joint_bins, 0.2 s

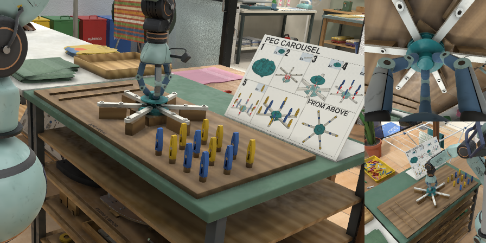R joints -16 30 97 -3 44 -166, 493 138 939, 2 0 -100, -100 -6 -2, 27, tips 0 -22 146, 19 11 146, -17 10 146. Torso joints 285. Base. Camera -295 -907 1302, 62 71 -32, 77 -63 8

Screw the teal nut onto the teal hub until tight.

128 130 128 128 126 128 22 128 128 128 128 128 128 128 128 128 128 128 128 128
